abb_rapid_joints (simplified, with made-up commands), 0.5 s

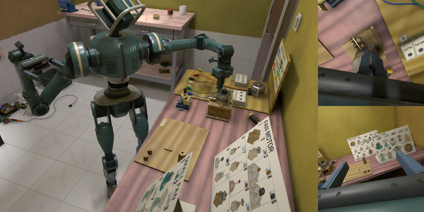R joints 2 42 75 139 -69 86 -1, 282 -352 380, 85 53 -7, 53 -85 -2, 110. L joints 68 90 -57 104 -88 100 -164, 363 485 163, 1 1 -100, -2 100 1, 8. Torso joints 475. Base. Camera 1212 -329 804, -73 37 -57, 44 90 3
T_ROB_R: MoveAbsJ [1.8,42.3,75.4,138.7,-68.9,86.4,-1.4], v10, fine, tool0;
T_ROB_R: g_MoveTo 110.0;
T_ROB_L: MoveAbsJ [68.0,89.9,-57.5,104.4,-88.0,99.6,-164.0], v10, fine, tool0;
T_ROB_L: g_MoveTo 8.1;
Set_torso [475.4];
Set_base [0.0,0.0,0.0];

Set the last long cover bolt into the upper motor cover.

T_ROB_L: MoveAbsJ [67.4,89.7,-56.9,104.3,-88.1,99.9,-148.9], v10, fine, tool0;
T_ROB_L: g_MoveTo 14.1;
